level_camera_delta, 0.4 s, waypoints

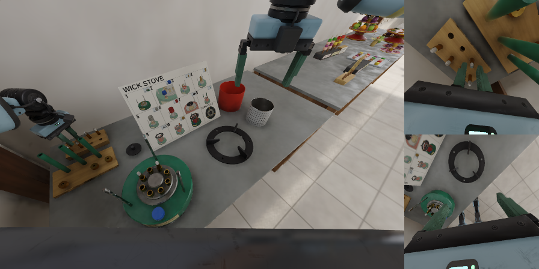R 149 170 315, 0 100 0, 100 0 -1, 110. L -558 463 356, -1 100 1, -28 0 -96, 23. Base. Camera 543, 0 77 64, 100 0 0

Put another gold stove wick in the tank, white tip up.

R500500500 L500523500500500500500 B500500500
